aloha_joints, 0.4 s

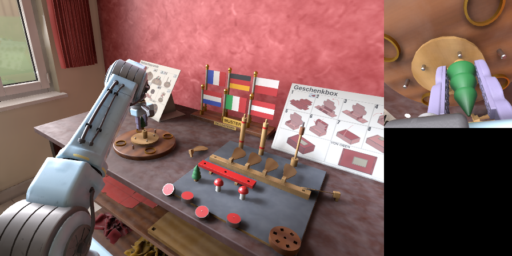R joints -27 61 26 52 -49 83 -69, 609 410 79, 1 -1 -100, 100 6 1, 30. Torso joints 451. Base. Camera -16 -336 500, 74 54 -41, 60 -80 3
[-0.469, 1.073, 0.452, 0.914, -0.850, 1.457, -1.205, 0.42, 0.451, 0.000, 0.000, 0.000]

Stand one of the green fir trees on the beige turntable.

[-0.468, 1.087, 0.454, 0.916, -0.844, 1.435, -1.199, 0.01, 0.451, 0.000, 0.000, 0.000]
